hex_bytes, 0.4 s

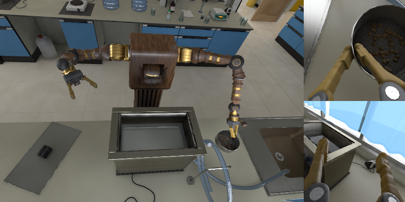R -275 582 490, 67 8 -74, -74 1 -67, 100. L 680 944 465, 18 75 -64, -85 -20 -48, 2. Camera 1080, 8 79 61, 100 -10 0

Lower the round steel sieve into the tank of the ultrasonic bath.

8007FF803802800800000A0096D4EC5C5731AB8FFF
